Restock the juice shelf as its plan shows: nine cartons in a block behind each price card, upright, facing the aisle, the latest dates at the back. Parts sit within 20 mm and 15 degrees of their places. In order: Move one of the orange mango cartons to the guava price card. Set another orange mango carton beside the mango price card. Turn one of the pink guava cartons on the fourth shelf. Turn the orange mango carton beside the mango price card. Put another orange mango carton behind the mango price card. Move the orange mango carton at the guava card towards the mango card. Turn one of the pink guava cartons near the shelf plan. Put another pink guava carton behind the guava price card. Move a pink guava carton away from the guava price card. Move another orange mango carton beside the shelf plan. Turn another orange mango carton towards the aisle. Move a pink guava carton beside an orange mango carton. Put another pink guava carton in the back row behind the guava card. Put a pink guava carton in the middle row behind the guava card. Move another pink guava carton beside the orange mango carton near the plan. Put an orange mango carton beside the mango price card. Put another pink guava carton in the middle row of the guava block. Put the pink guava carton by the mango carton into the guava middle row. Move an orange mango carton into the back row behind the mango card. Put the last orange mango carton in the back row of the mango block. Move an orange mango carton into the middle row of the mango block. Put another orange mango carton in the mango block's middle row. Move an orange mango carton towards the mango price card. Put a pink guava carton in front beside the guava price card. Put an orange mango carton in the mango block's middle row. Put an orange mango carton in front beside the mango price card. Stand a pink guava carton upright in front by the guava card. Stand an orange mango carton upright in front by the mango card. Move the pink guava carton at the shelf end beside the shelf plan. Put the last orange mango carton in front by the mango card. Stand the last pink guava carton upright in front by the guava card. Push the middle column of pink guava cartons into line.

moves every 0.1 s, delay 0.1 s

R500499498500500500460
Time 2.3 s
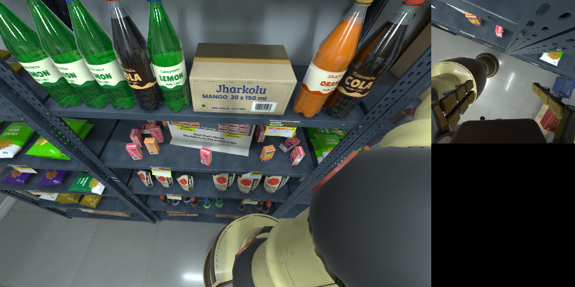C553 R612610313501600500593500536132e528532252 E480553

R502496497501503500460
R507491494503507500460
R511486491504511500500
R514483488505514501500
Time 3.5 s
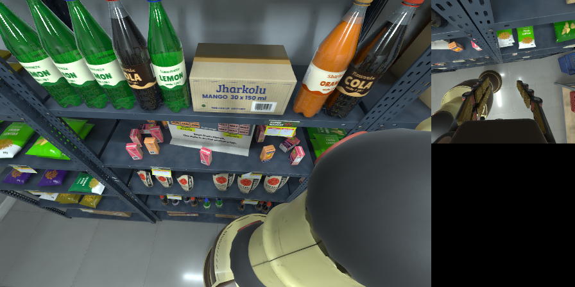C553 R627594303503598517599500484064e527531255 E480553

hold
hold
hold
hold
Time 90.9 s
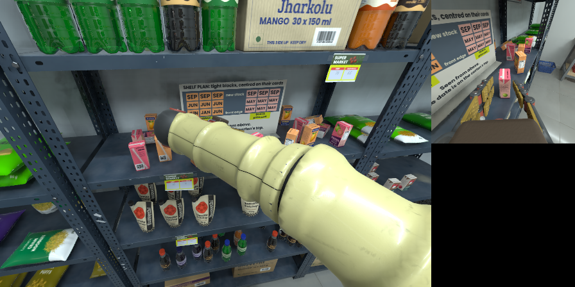C532 R519574371566545560568499426048e540537249 E490532

R470488507496492503500
R464488515496490503500
R460486518496489504500
R458484517496489504500
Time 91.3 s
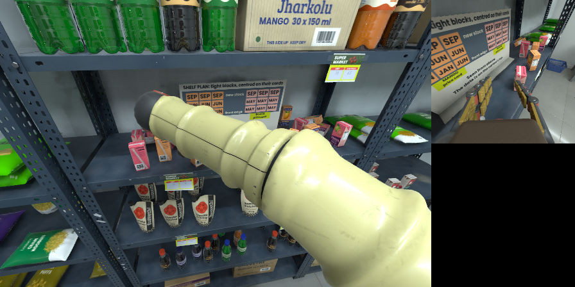C532 R504569376556551565577498436058e537537252 E490532

R458483514497488504500
R463486512497489504500
R472488509498492503500
R485493505499495502500
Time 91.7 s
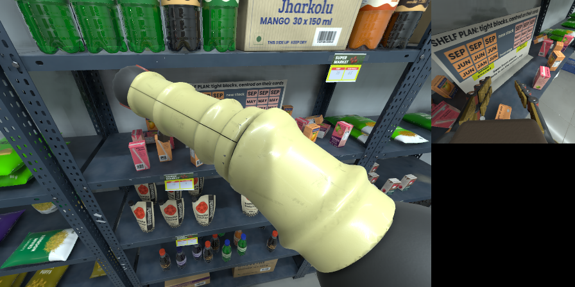C532 R487563382543558569585499448058e531537258 E490532

R496496501
R502498499
hold
hold
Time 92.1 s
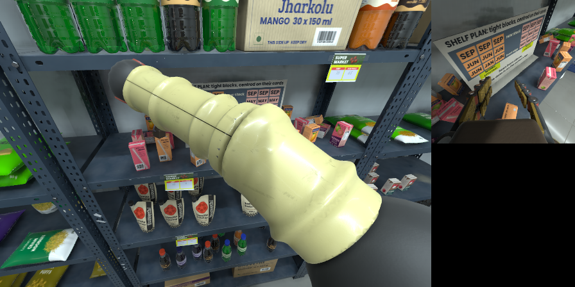C532 R484562383540559570587500451058e529537260 E490532

hold
R498501491500504500500
R494504481500509500500
R488508474500513500500
R486509470500515500500
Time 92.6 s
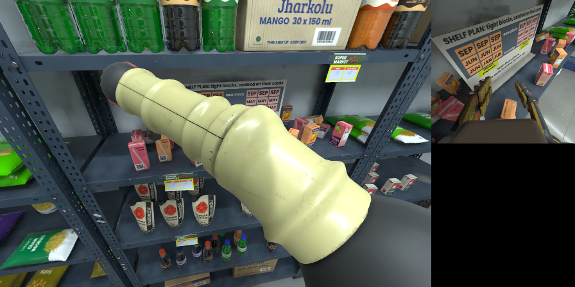C532 R482564379544559568584500445058e527538260 E490532

R488507473500514500500
R492504478500511500500
R498501487500506500500
hold
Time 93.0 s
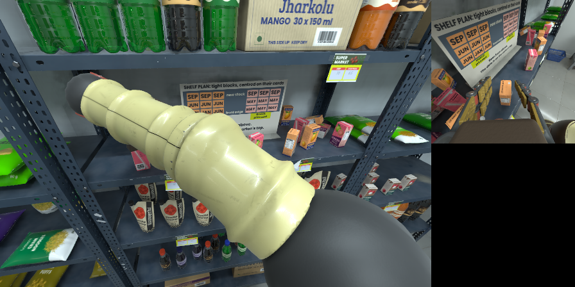C532 R477567368556559558572500431058e521539263 E490532

hold
hold
hold
R498504495500503500500
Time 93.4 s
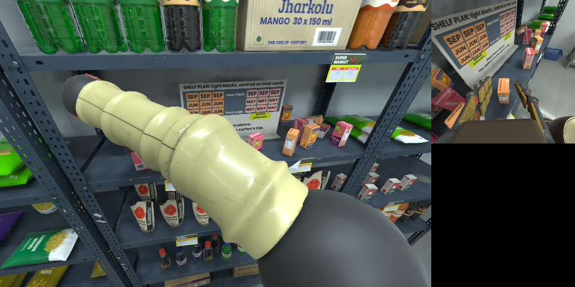C532 R477568367557559557571500429058e520539264 E490532

R496510491500505499500
R494513492500505499500
R496512495500505500500
R503510501500503500500
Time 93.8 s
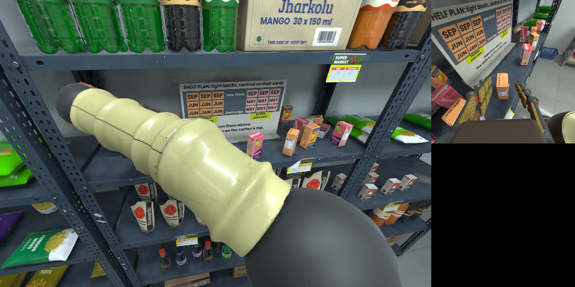C532 R475572365561558554567500426058e517540265 E490532

R510509506
R513508507
R510505505
R505502502
